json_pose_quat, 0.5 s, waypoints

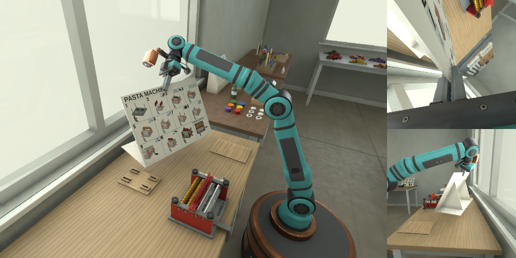R 800 239 360, -14 74 -66, -82 29 49, 3. Base. Camera 302 1057 740, 33 -78 -53, -91 -42 6
{"arm": {"position": [0.800, 0.239, 0.360], "rotation": [0.134, -0.452, 0.791, 0.389], "gripper": 0.003}, "base": [0.000, 0.000, 0.000]}

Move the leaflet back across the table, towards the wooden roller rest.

{"arm": {"position": [0.809, 0.148, 0.308], "rotation": [0.111, -0.491, 0.768, 0.396], "gripper": 0.000}}
